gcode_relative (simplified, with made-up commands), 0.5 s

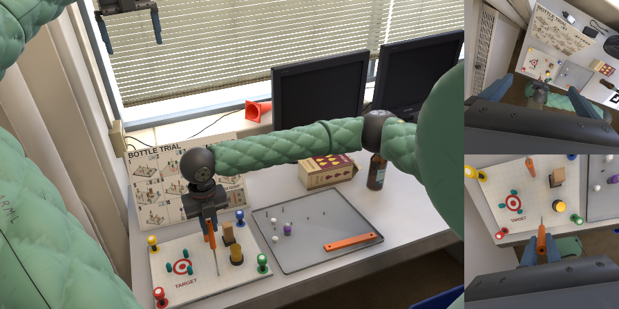R 681 70 952, 0 0 -100, -14 -99 0, 17. L 897 106 1414, 0 0 -100, 0 -100 0, 110. Base. Camera 67 251 1585, 77 -34 -54, -46 -88 -10

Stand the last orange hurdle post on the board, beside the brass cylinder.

T1 G91 G1 X-0.2 Y0.3 Z-8.6 A0.0 B0.0 C0.0 S7.2
